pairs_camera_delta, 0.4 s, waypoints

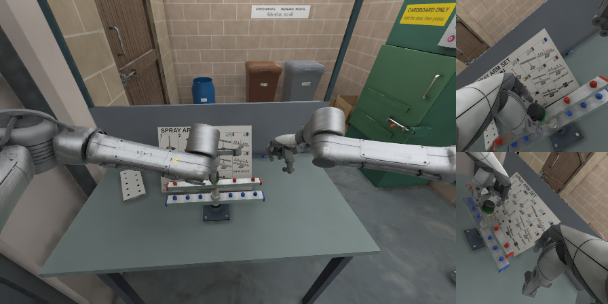R 174 48 654, -1 80 60, -52 -52 68, 29, tips 15 19 122, 17 81 123, 7 47 80, -11 43 71. L -51 74 669, 2 81 59, 9 59 -80, 29, tips 14 -20 134, 16 -82 135, 7 -47 80, -11 -43 71. Base. Head -4 37. Camera 674, 0 -80 -60

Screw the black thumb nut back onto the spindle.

R: position x=+0 y=+0 z=+0 grip=+1 thumb thumb_x=+0 thumb_y=+0 thumb_z=+0 index index_x=+0 index_y=-1 index_z=+0 middle middle_x=+0 middle_y=+0 middle_z=+0 ring ring_x=+0 ring_y=+0 ring_z=+0 | L: position x=-1 y=+0 z=+0 rotation rx=+0.1 ry=-22.5 rz=-15.9 grip=-9 thumb thumb_x=+0 thumb_y=-5 thumb_z=+0 index index_x=+0 index_y=+7 index_z=+0 middle middle_x=+0 middle_y=+0 middle_z=+0 ring ring_x=+0 ring_y=+0 ring_z=-1 | base forward=+0 left=+0 turn_left=+0.0
